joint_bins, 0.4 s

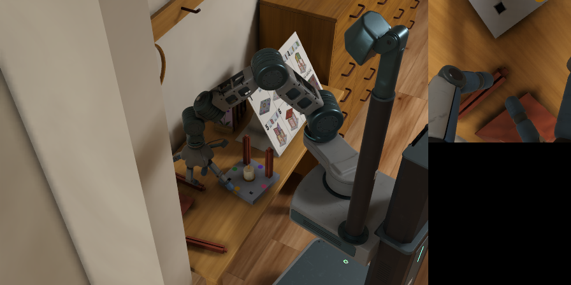R joints 22 -71 34 98 0 48 -52, 486 247 868, 0 0 -100, -18 98 0, 30, tips 0 -24 158, 124 0 139, 0 24 157, -124 0 138. Torso joints 585. Base. Camera -423 1075 2224, 51 -51 -70, -74 -67 -6

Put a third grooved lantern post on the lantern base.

128 128 134 129 128 121 128 47 128 128 128 128 128 128 128 128 128 128 128 128 128 128 128 128
